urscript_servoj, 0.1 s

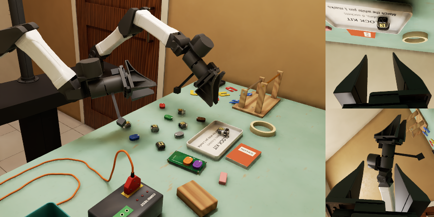R joints 34 53 85 -59 64 -43, 598 118 187, 48 86 16, -53 44 -72, 60. L joints -3 53 56 17 90 13, 716 320 116, 81 3 -59, -17 97 -18, 50. Camera 1176 -514 546, -57 69 -45, 75 66 6
servoj([0.5884, 0.9245, 1.4920, -1.0288, 1.1090, -0.7418]) # right
rq_move(51) # right
servoj([-0.0471, 0.9335, 0.9708, 0.2937, 1.5639, 0.2193]) # left
rq_move(86) # left

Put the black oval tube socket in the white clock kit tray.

servoj([-0.0488, 0.9271, 0.9900, 0.2926, 1.5617, 0.2193]) # left
rq_move(87) # left
